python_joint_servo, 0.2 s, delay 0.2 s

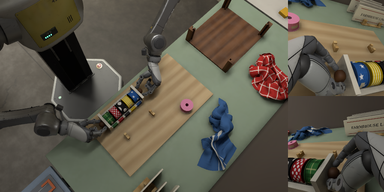R joints 2 50 -41 130 12 -29 83, 491 -129 58, 12 77 -63, 98 0 18, 16, tips 15 28 134, 17 73 135, 7 47 77, -11 44 68. L joints 46 71 -89 126 0 -21 141, 492 118 56, -15 -77 -62, -97 0 23, 16, tips 15 -28 134, 16 -73 135, 6 -47 78, -11 -44 70. Torso joints 760. Base. Camera 798 -164 1093, -25 24 -94, 69 72 0
right.servo_j([0.037, 0.877, -0.707, 2.262, 0.207, -0.499, 1.447])
right.gripper.move(0.016)
right.move_thumb(0.015, 0.028, 0.134)
right.move_index(0.017, 0.073, 0.135)
right.move_middle(0.007, 0.047, 0.077)
right.move_ring(-0.011, 0.044, 0.068)
left.servo_j([0.800, 1.232, -1.545, 2.194, -0.007, -0.373, 2.467])
left.gripper.move(0.016)
left.move_thumb(0.015, -0.028, 0.134)
left.move_index(0.016, -0.073, 0.135)
left.move_middle(0.006, -0.047, 0.078)
left.move_ring(-0.011, -0.044, 0.070)
torso.move(0.760)
base.move(0.000, 0.000, 0.000)

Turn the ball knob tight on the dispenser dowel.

right.servo_j([-0.124, 0.708, -0.609, 2.158, -0.034, -0.197, 1.261])
right.move_middle(0.007, 0.047, 0.079)
right.move_ring(-0.010, 0.043, 0.070)
left.servo_j([1.261, 1.205, -1.977, 2.162, 0.447, -0.201, 2.466])
left.move_index(0.016, -0.072, 0.135)
left.move_middle(0.007, -0.047, 0.079)
left.move_ring(-0.011, -0.044, 0.071)
